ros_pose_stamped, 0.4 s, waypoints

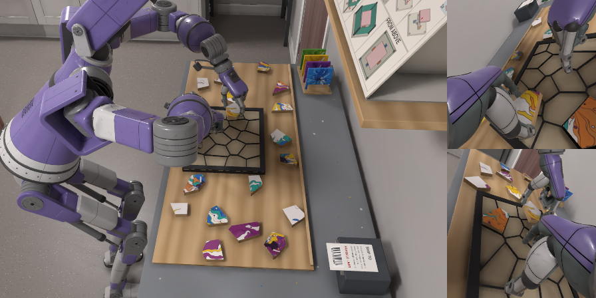R 405 -82 65, 0 0 -100, 72 69 -1, 54, tips 15 0 124, 15 94 125, 6 44 74, -10 40 66. L 512 39 70, 0 0 -100, -60 80 0, 36, tips 15 -12 124, 15 -83 125, 6 -45 63, -10 -42 56. Base. Camera 247 -1088 986, 14 71 -69, 98 -20 0
right_pose: {position: {x: 0.4048, y: -0.0819, z: 0.0652}, orientation: {x: -0.394, y: -0.919, z: 0.003, w: 0.001}}
right_gripper: {position: 0.0538}
right_thumb: {thumb_x: 0.0150, thumb_y: -0.0001, thumb_z: 0.1242}
right_index: {index_x: 0.0151, index_y: 0.0937, index_z: 0.1255}
right_middle: {middle_x: 0.0063, middle_y: 0.0437, middle_z: 0.0740}
right_ring: {ring_x: -0.0099, ring_y: 0.0403, ring_z: 0.0660}
left_pose: {position: {x: 0.5118, y: 0.0390, z: 0.0705}, orientation: {x: 0.316, y: -0.949, z: -0.002, w: 0.000}}
left_gripper: {position: 0.0363}
left_thumb: {thumb_x: 0.0152, thumb_y: -0.0124, thumb_z: 0.1244}
left_index: {index_x: 0.0154, index_y: -0.0826, index_z: 0.1253}
left_middle: {middle_x: 0.0061, middle_y: -0.0447, middle_z: 0.0627}
left_ring: {ring_x: -0.0103, ring_y: -0.0424, ring_z: 0.0558}
base: {forward: 0.0000, left: 0.0000, turn_left: 0.000}

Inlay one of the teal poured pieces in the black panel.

right_pose: {position: {x: 0.3910, y: -0.1286, z: 0.0666}, orientation: {x: -0.195, y: -0.981, z: 0.000, w: 0.001}}
right_gripper: {position: 0.0535}
right_thumb: {thumb_x: 0.0151, thumb_y: 0.0000, thumb_z: 0.1242}
right_index: {index_x: 0.0151, index_y: 0.0939, index_z: 0.1255}
right_middle: {middle_x: 0.0063, middle_y: 0.0432, middle_z: 0.0727}
right_ring: {ring_x: -0.0100, ring_y: 0.0403, ring_z: 0.0661}
left_pose: {position: {x: 0.5205, y: -0.0277, z: 0.0717}, orientation: {x: 0.192, y: -0.981, z: 0.002, w: -0.001}}
left_gripper: {position: 0.0215}
left_thumb: {thumb_x: 0.0161, thumb_y: -0.0242, thumb_z: 0.1233}
left_index: {index_x: 0.0162, index_y: -0.0711, index_z: 0.1244}
left_middle: {middle_x: 0.0061, middle_y: -0.0447, middle_z: 0.0626}
left_ring: {ring_x: -0.0102, ring_y: -0.0420, ring_z: 0.0560}
base: {forward: 0.0001, left: -0.0006, turn_left: 0.000}
